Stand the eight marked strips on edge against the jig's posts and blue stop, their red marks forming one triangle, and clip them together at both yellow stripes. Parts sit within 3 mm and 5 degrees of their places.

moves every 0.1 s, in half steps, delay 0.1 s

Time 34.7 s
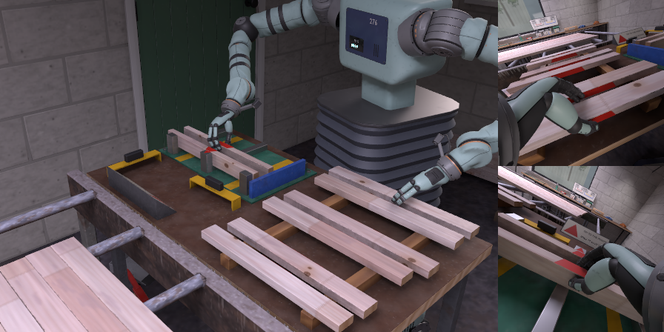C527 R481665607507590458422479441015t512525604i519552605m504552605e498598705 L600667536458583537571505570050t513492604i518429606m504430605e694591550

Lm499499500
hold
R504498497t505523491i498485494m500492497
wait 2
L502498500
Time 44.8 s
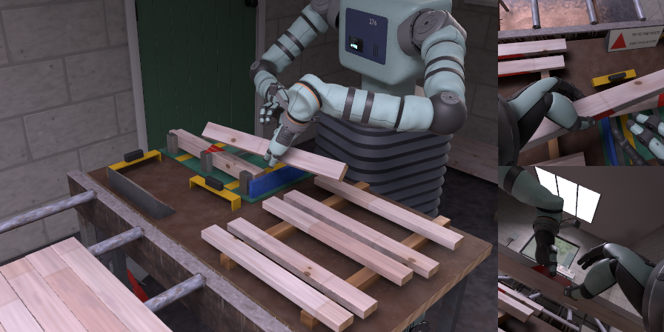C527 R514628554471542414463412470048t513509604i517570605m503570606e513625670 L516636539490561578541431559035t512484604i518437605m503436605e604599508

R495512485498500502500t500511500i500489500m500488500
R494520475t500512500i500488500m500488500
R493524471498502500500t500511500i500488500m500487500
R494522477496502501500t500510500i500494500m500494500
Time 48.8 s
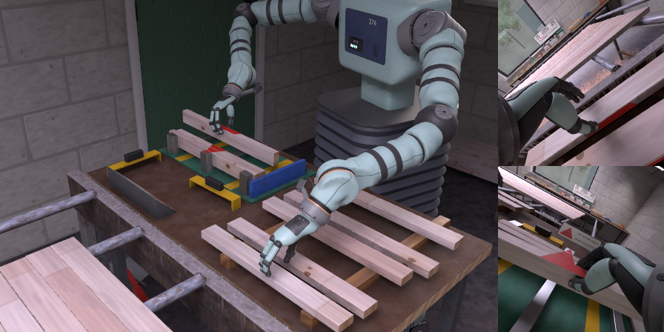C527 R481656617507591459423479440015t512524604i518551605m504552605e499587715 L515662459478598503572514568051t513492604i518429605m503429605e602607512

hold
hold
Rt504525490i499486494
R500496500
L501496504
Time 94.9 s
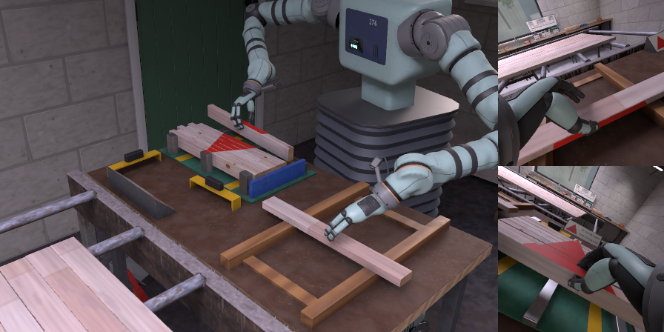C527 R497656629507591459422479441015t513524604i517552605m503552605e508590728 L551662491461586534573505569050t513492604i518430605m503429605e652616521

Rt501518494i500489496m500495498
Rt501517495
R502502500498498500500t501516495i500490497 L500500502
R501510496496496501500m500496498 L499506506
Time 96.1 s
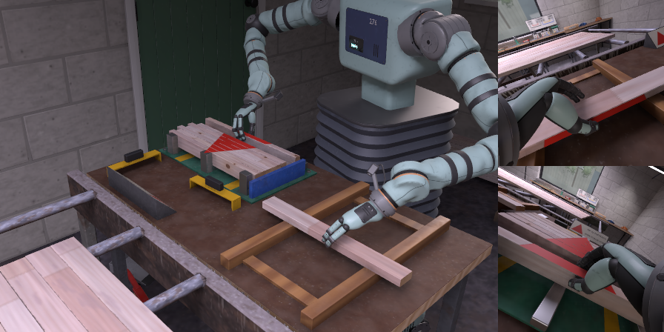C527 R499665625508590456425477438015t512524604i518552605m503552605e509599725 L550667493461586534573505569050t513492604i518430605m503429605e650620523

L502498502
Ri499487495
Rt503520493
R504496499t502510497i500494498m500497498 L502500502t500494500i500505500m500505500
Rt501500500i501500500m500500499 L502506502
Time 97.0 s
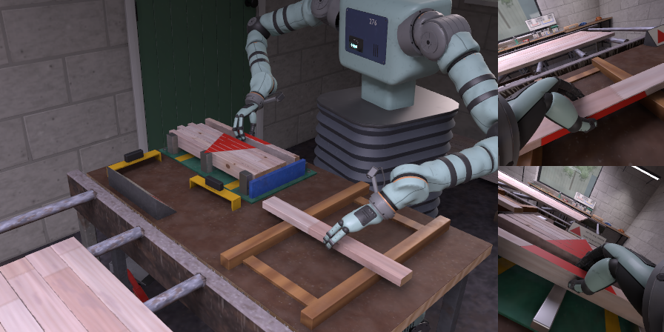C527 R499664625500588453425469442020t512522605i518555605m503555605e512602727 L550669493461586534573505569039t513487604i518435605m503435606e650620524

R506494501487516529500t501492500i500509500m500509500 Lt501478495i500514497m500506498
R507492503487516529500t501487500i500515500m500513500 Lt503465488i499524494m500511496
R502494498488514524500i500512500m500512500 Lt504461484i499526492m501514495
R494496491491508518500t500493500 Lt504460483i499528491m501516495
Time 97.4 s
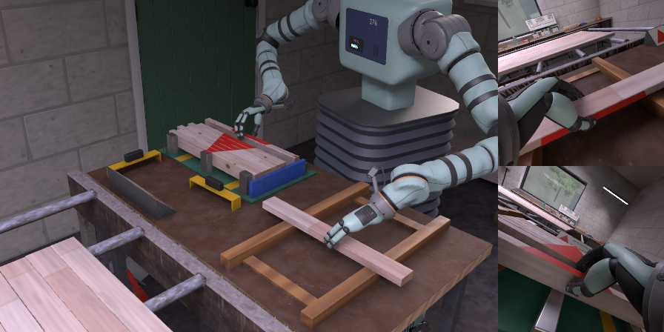C527 R499663624477581446427449454043t512511605i518567606m503566605e520613728 L550669493461586534573505569036t513484604i517436605m503436605e650620524

R489496484495504509500t500498500
R482496479
R482498475e482504475
R486498478
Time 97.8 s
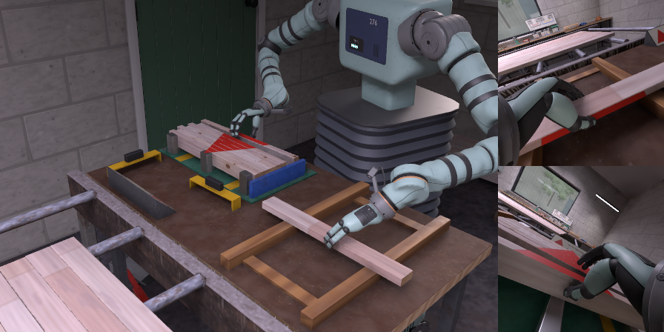C527 R495662620473579445428445457048t512508605i518569605m503569605e519616724 L550669493461586534572505569035t513484604i518436605m504436605e650620524

R491496481t501502500 L502486502
R495496483 L502468502
R505494493 L497452507502498500500
R518488511 L490440516506498497500
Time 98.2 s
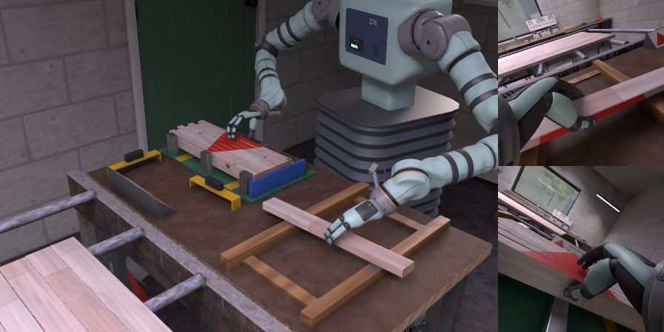C527 R494662616473579445428445457047t513509605i518569605m503569605e518617721 L550663493461586534572505569035t513484604i518436605m504436605e651618522

R526468512 L482442527509498492500
R530442495496498503500e494488503 L472452539514496488500
R530434471493496505500t500499500e487498484 L463462547517496483500
R525442443489494510500e485518460 L460464551519496481500
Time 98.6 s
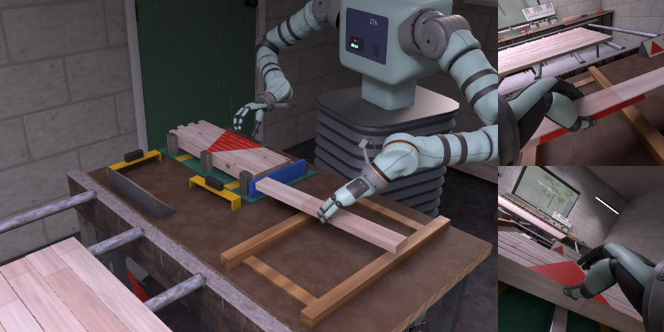C527 R501650613472576442431442457047t513510605i518569605m503569605e517616722 L543652503470585543570489571035t513484604i518436605m504436605e647613517

R522454425488490512500 L457464556521494480500
R523458417486490512500 L455462560525492480500
R523462417484490513500e492532428 L452462565525492478500
R523464417484490515500e490524427 L450462565525494478500
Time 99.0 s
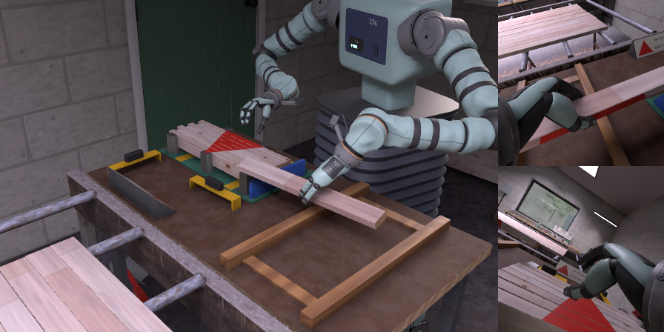C527 R505643596470568433439432459047t513509605i518569605m503569605e515623707 L534646515479581555563468571035t513484604i518436605m504436605e633609511

R523466417484488515500e493520424 L448464567527494477500
R523466417484488513500e495516424 L448468567527492477500
R522466415484490513500e497512421 L450470567525492478500
R522466415484490513500e499508419 L452472565525494478500
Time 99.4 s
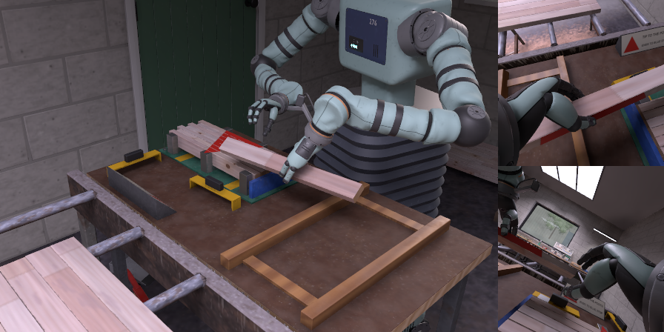C527 R509635576469556424450422463047t513509605i518569605m503569605e514627690 L523640530490572569551444566035t513484604i518436605m504436605e614605509

R523468417486490512500e499502423 L459476556521494480500
R521472421486488512500e502498425 L471482543516496487500
R517474434488490512500e502496437 L484486527509498492500
R514480451491494510500e502496451 L494490511504498497500
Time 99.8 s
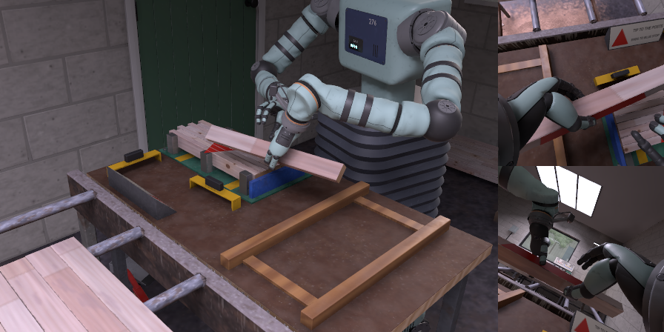C527 R514629558470545416460414468047t513509605i518569605m503569605e514628674 L516636539495564577542431559035t513484604i518436605m504436605e602603510

R510486472495496505500e503496469
R505492491e500496488 Lt506461483
hold
hold
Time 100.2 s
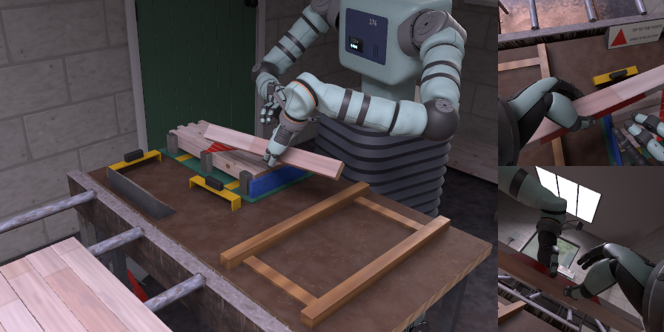C527 R515628554470543415463412469047t513509605i518569605m503569605e515627670 L516636539495563577541431559035t514484604i518436605m504436605e602603510

hold
hold
hold
R500498502498500500500
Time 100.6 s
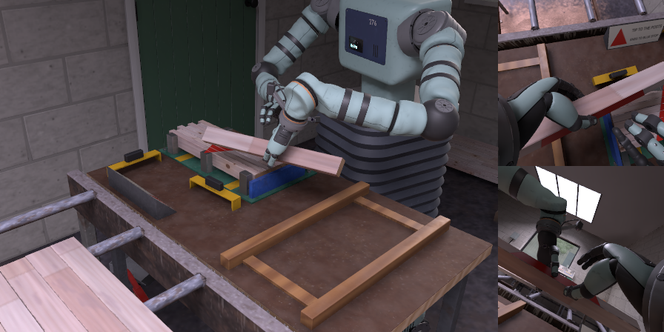C527 R515628554470543415463412469047t513509605i518569605m503569605e515627670 L516636539495563577541431559035t515484605i518436605m504436605e602603510

L503496504
hold
R501496504
hold
R500498502t500503500i500497500m500497500 Lt502461483
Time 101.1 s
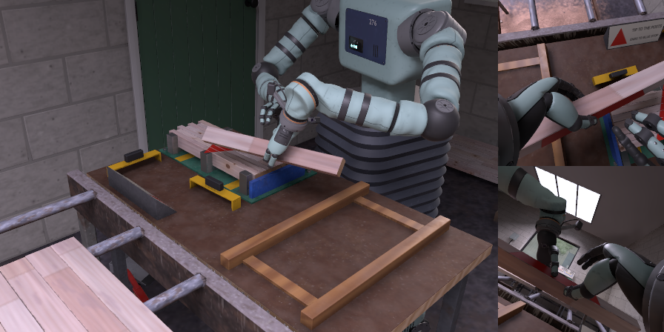C527 R515628554470542414463412470047t513509605i518569605m503569605e515627670 L516636539495563577541431559035t515484605i518436605m504436605e602603510

R497504494t500508500i500492500m500491500
R495512485498498498500t500512500i500488500m500488500
R492520475t500511500i500488500m500488500
R489526471497498496500t500511500i500489500
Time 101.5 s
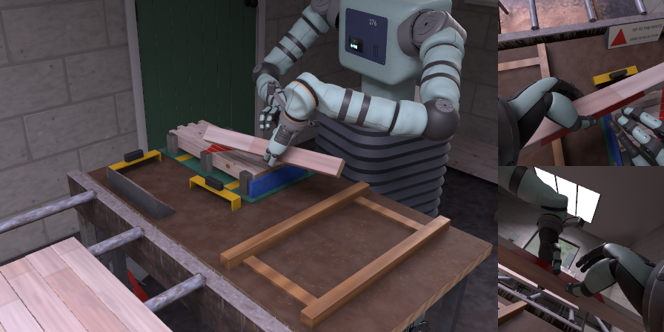C527 R513632550472541413462412471024t513520605i518557606m503557605e516627667 L516636539495563577541431559035t514484604i518436605m504436605e602603510

R492522475t500504500i500494500m500494500
R493514483498500498500t500504500i500496500m500499500
R497506492t500506498i500494498m500498499
Rt502521492i499485494m501493497
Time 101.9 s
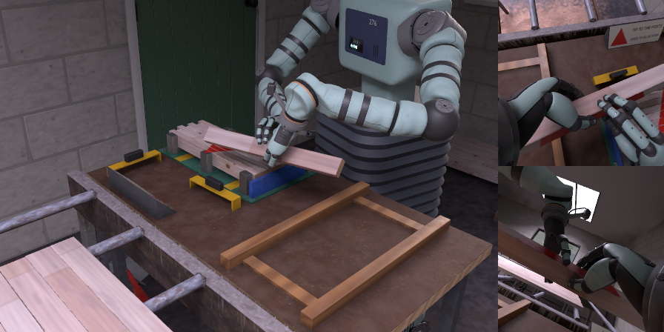C527 R512635546472540413461412472018t513523605i518554606m503555606e518628663 L516636539495563577541431559035t514484604i518436605m504436605e602603510

Rt504533484i499477489m501488494
Rt504533484i499476489m501488495
Rt505534482i500475488m500487494
hold
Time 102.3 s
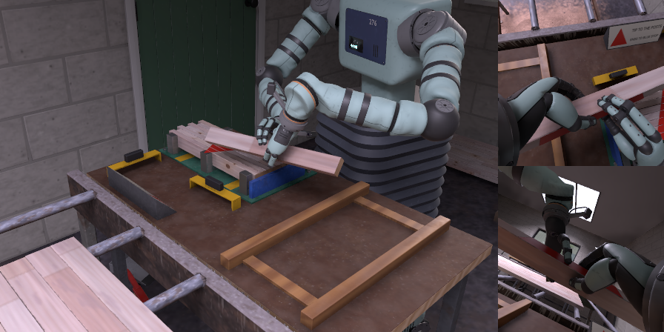C527 R512635546473541413461412471015t513526604i515553605m504553605e518628663 L516636539495563577541431559035t514484604i518436605m504436605e602603510

Rt504532484m500489495
Rt504529486i501477490
Rt503525489i501481492m501491496 Lt502469489i499521494m500511497
R499496504t503522491i501483493m501492497 L501498504t500489498i500507499m500504499
Rt502521492i501484494m501493497 L499498504t500501500i500499500m500499500
R499496504t502520493i499485495 Lt500501500i500499500m500499500
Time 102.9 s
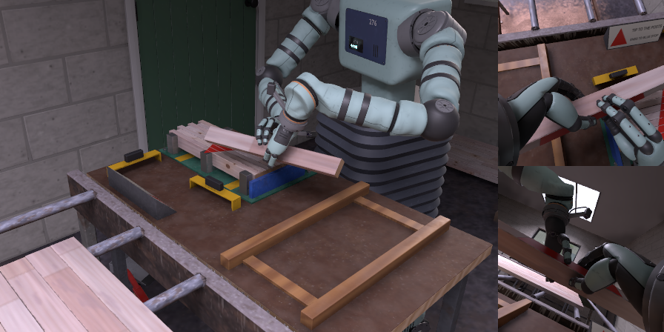C527 R511635546473541413461412471015t513525604i518553605m504553605e518628663 L516636539495563577541431559037t513485605i518436605m504435605e602603510

R497496507t502519493i499486495m500494498 L498494502t501501500i500498500m500498500
R485498517 L498482488t501501500i500498500m500498500
R473500531500500498500e480490526 L499470472t500505499i500494500m500495500
R464502555505500495500t503522492i499486495e472486549 L515466455t500509499i500492500m500491500
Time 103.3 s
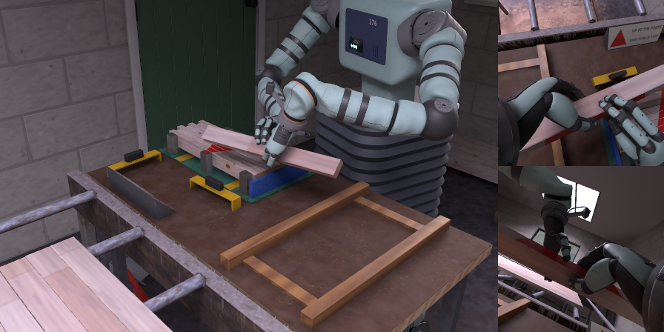C527 R509636548473541413461413471015t512525604i518552605m504553605e516627666 L515634537495563577542431559042t514487605i518433605m504433605e601601509

R462506575511502490500t503523491i499485494m500493497e471488572 L535468443t499506500i500495500m500494500
R474508585514504486500e477488579 L561478439498500500500t499502500i500499500m500499500
R488508587519506481500e479484581 L577486439494502503500i500502500m500503500
R495508590521506480500t504524490e481476580 L576492447485502509500
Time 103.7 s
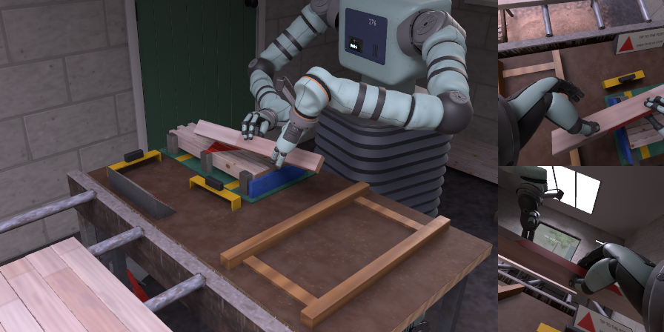C527 R502638565475551418453419465015t512525604i518552605m503553605e510624683 L525629524494564577542432560054t513494604i518427605m504427605e614596505

R493510592523506478500i499484494e481470580 L564496459476502514500
R492510597523506478500t504525490e481462580 L545498476472502517500
R492512599525506478500e485454580 L527502489471502519500t500499500
R492512599524506476500e486446577 L517502495469502519500
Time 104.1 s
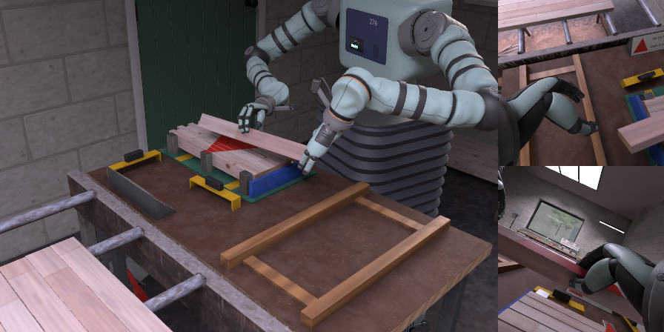C527 R500642588482570431437438453015t512525604i517552605m503553605e507616701 L537630515486577562551452572051t513493604i518429605m504429605e630595505

R492512599524506476500e490440575 L518502497469502519500
R492514597524506476500t504524491e493436570 L520504497469502519500
R494512596525506478500e495428568 L522502496469502519500
R494512596525504478500 L522504496469500519500
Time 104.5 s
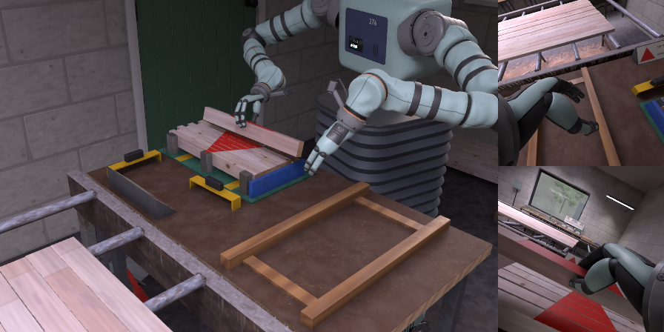C527 R499645607492582443427457448015t512525604i517552605m503553604e505602717 L540631514476586545557475579051t513492604i518429605m504429605e640598508

R495516594523504478500t504523491i500485494m500494498 L520504497469500519500e540532524
R504526585519504483500 L520504497469502519500e539538528
R512534571514504488500 L520506497469502519500
R517534552507502493500 L520506497469502519500
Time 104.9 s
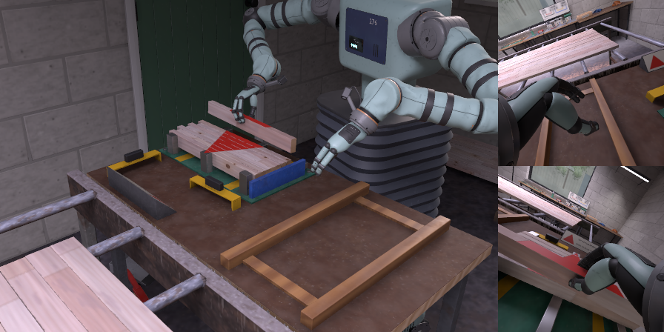C527 R500652628504590457420477445015t512525604i517552605m503553605e509591729 L544633511461590521559506580051t513492604i518429605m504429605e649605514

R515526532504500497500 L519504495469502519500
R509514517t503522491i500486494m500495498 L517506495471500519500
L517506495472500517500
R502498500t503522492 L515504495478500514500
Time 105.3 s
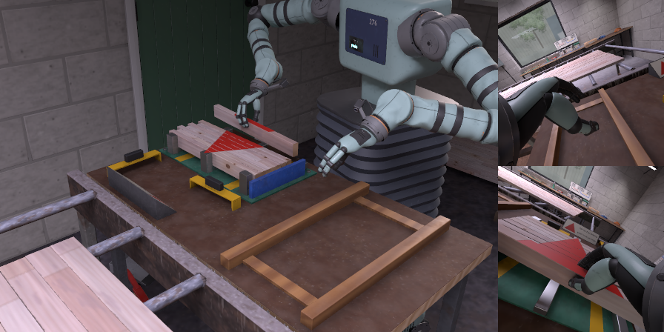C527 R502656632505591459420479444015t512525604i517552605m503553604e511592731 L547634510450587504557529576051t513492604i518429605m504429605e658614523

Rt504523491i500484494 L510502498484500511500
Rt504525490i500483494m501494498 L506500499
Rt504526489i500483493
hold
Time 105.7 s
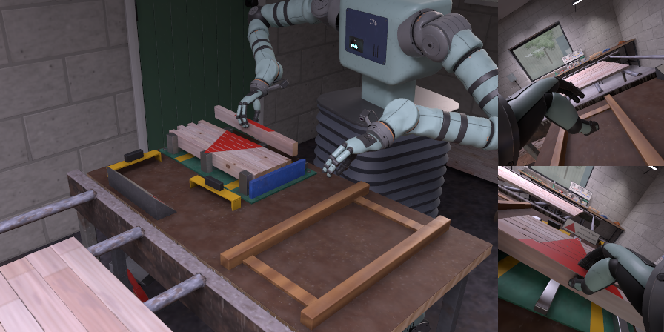C527 R502656632505591459420479444015t513525604i516552605m503552604e511592731 L549634509445583496556540573051t513492604i518429605m504429605e660616526

Rt503525490
hold
hold
hold
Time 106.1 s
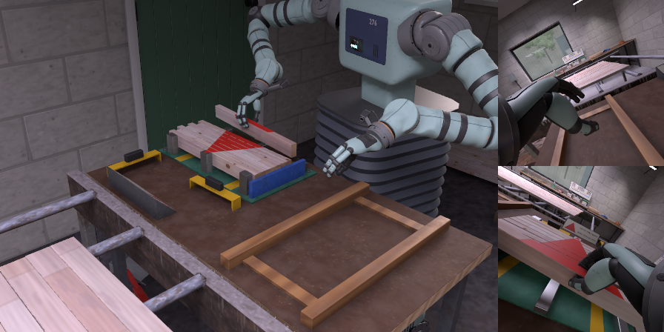C527 R502656632505591459420479444015t513525604i516552605m503552605e511592731 L549635509445583496555540573051t513492604i518429605m504429605e660616526

Rt503524491i501484494
hold
hold
hold
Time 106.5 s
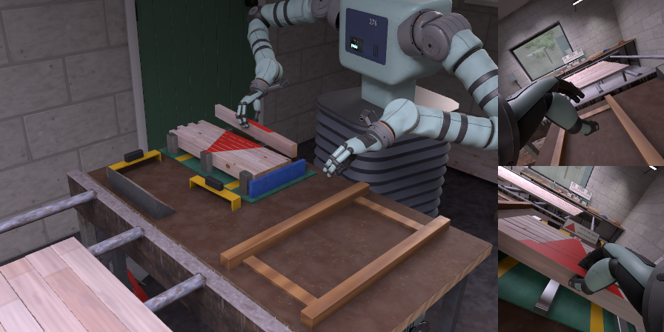C527 R502656632505591459420479444015t512525604i517552605m503552605e511592731 L549635509445583496555540573051t513492604i518429605m504429605e660616526

Rt503523491i500485494m500495498
Rt503522491
Rt503522492i500486495
hold
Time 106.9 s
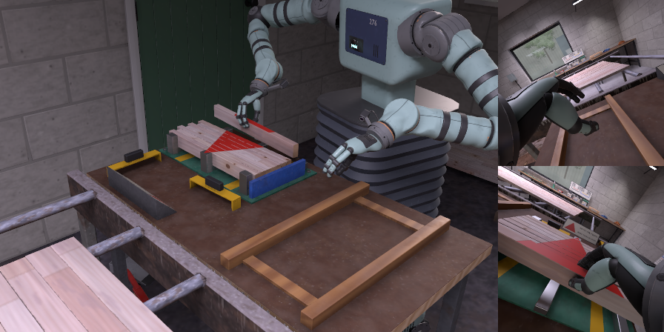C527 R502656632505591459420479444015t512525604i517552605m503553605e511592731 L549635509445583496555540573051t513492604i518429605m504429605e660616526

R502500498
R501510494498500500500
R501520492
R501522492496498501500
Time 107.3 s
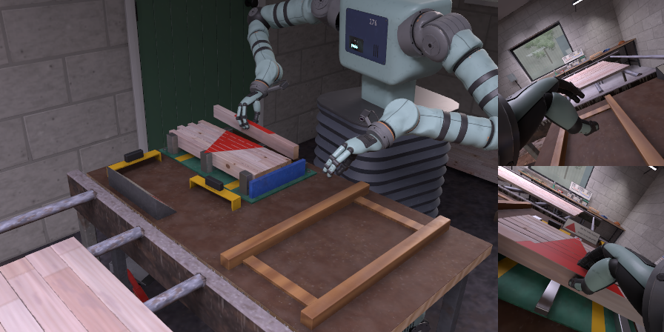C527 R502658631505591458420479445015t512525604i518552605m503553605e511595730 L549635509445583496555540573051t513492604i518429605m504429605e660616526

R501520492
R505520491
R507516493
R509510492
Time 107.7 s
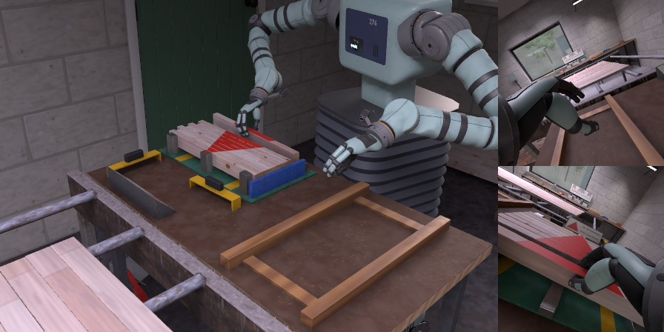C527 R502664629505590457420478444015t512525604i518552605m503553605e512600728 L549635509445583496556540573051t513492604i518429605m504429605e660616526

R507506495
R506502497
R504498499
hold
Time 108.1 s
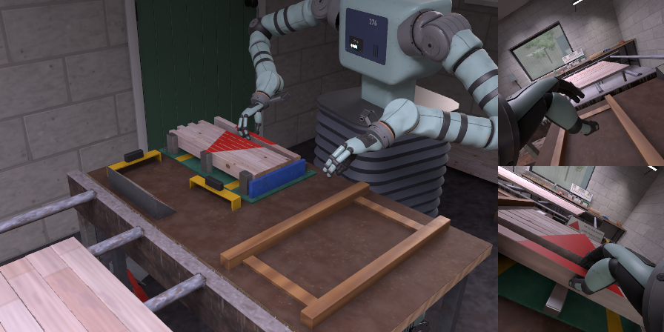C527 R503665628505590457420477444015t512525604i518552605m503553605e512602728 L549634509445583496556540573051t513492604i518429605m504429605e660616526

hold
Rt502513496i500492497m500497499
R504496499t500501500i500499500m500499500
R506494499497502507500t500499500i500501500m500501500e504506501
R506492499492504513500t500499500i500501500m500502500
R506492501487506522500t501499500i500502500m500502500
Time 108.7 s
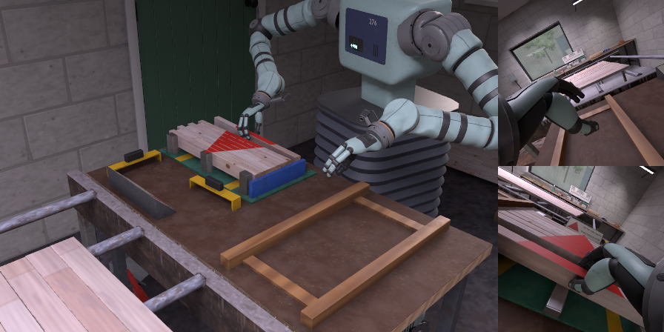C527 R503665628500589455421472446019t511522604i518554605m503554605e513603728 L549634509445583496556540573051t513492604i518429605m504429605e660616526

R508492501487508531500t501498500i500503500m500503500
R508490501485508531500t501493500i500509500m500508500
R504490499487508529500t501487500i500515499m500513500e531536505
R497494494491506520500
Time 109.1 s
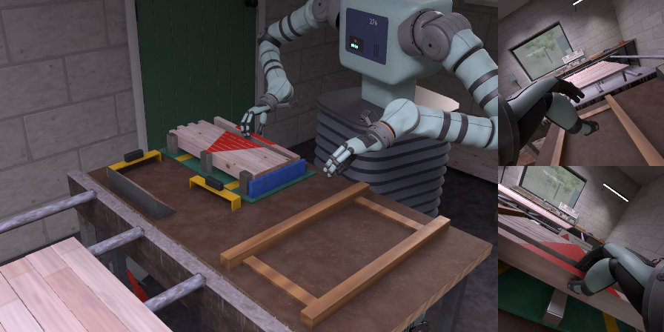C527 R503663627476581446427449455038t513514605i518565605m503564605e521613730 L549634509445583496555540573051t513492604i518429605m504429605e660616526

R491496485494502511500t500493500i500507500
R484496478
R480496477
R486498476
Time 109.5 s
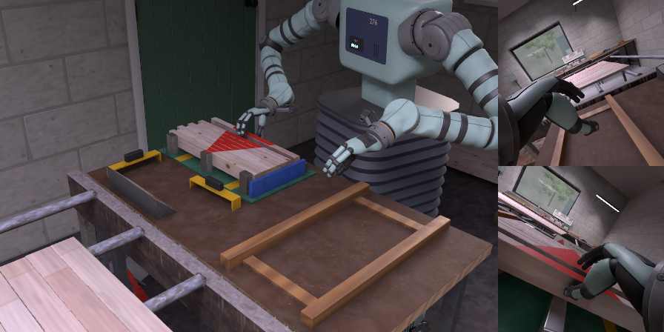C527 R500662622474579445428445456048t512509604i518570605m503569605e521616727 L549635509445583496555540573051t513492604i518429605m504429605e660616526

R490498479
R495496483t501501500
R498492486
R504476497500502502500
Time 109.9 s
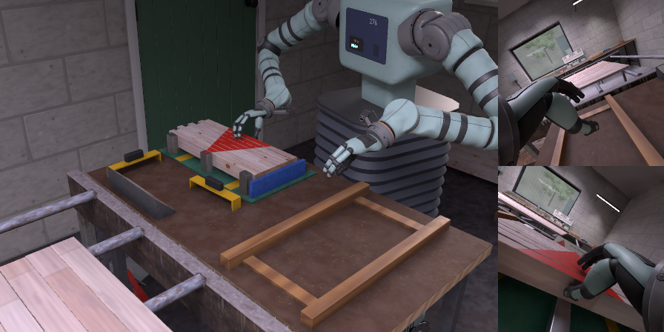C527 R498662618473579445428445457048t513509604i518569605m503569605e519617723 L549635509445583496555540573051t513492604i518429605m504429605e660616526

R509456507e491482510
R512442512502500500500e486470512
R510438511504502499500e484470511
R494454499512506498500
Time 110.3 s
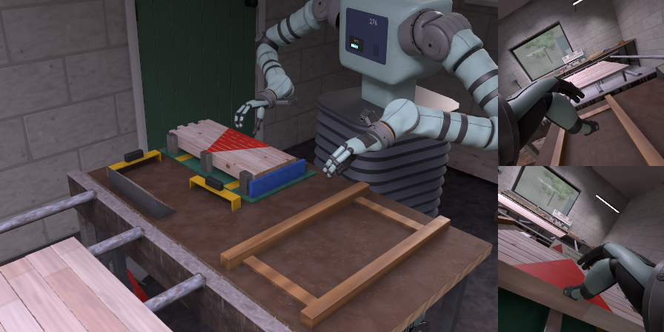C527 R500650620472581448427447456047t513509604i518569605m503569605e517612726 L549635509445583496555540573051t513492604i518429605m504429605e660616526

R478478487520510497500
R470490481525512494500
R468494479527514493500
R466496477530516495500
